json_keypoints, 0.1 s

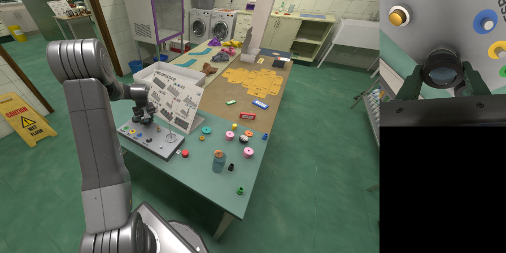R 488 -427 81, 17 -7 -98, 41 91 1, 56. Base. Head -52 45. Camera -118 -66 696, 43 -56 -71, -79 -62 0
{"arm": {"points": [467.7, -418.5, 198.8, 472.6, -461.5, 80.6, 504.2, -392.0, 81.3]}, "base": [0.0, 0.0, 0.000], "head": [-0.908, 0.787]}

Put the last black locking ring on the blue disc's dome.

{"arm": {"points": [461.5, -416.1, 199.2, 475.5, -457.3, 82.5, 501.5, -395.8, 83.0]}}
